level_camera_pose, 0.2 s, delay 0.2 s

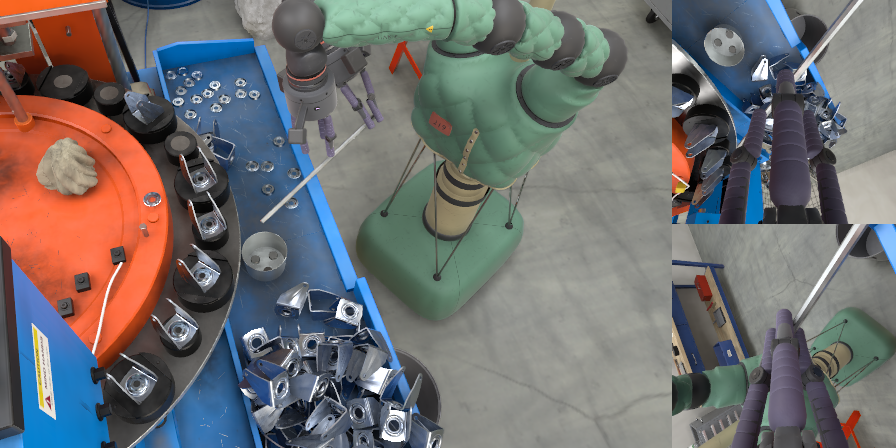R 120 850 754, 55 66 -51, -83 45 -32, 13. L 22 826 672, 16 98 -9, 95 -13 28, 40. Camera 1940, 5 85 52, 100 -6 0
R530712439555566449417545468013 L505706418516598491595487528040

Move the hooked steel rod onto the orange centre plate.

R530713438555566449417545468000 L506707418
